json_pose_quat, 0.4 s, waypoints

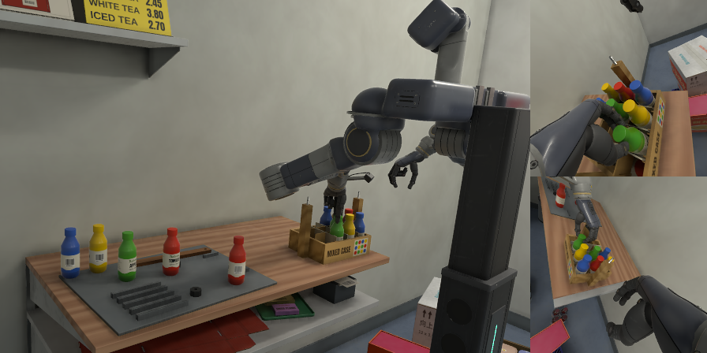R 390 -481 249, 0 0 -100, 78 63 0, 38, tips 15 21 124, 24 73 125, 7 73 125, -9 40 66, -21 39 60. L 441 -165 145, -2 -1 -100, -64 77 0, 23, tips 15 -28 124, 24 -66 125, 6 -65 125, -10 -43 56, -22 -41 51. Base. Camera -504 1070 564, 72 -67 -19, -67 -74 8
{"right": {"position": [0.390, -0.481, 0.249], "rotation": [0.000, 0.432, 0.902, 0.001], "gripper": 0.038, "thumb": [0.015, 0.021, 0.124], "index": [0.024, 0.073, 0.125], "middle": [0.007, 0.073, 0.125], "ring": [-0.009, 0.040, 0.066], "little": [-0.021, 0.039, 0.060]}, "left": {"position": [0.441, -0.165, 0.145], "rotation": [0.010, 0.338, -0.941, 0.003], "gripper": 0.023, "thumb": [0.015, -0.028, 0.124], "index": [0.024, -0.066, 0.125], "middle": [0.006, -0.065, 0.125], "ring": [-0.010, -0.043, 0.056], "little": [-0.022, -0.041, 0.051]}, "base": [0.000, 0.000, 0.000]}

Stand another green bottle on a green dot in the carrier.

{"right": {"position": [0.390, -0.482, 0.249], "thumb": [0.015, 0.020, 0.124], "ring": [-0.010, 0.040, 0.065], "little": [-0.021, 0.039, 0.059]}, "left": {"position": [0.440, -0.165, 0.143], "rotation": [0.009, 0.338, -0.941, 0.004], "gripper": 0.014, "thumb": [0.015, -0.032, 0.124], "index": [0.023, -0.064, 0.125], "middle": [0.006, -0.063, 0.125], "ring": [-0.010, -0.042, 0.056], "little": [-0.021, -0.041, 0.052]}}
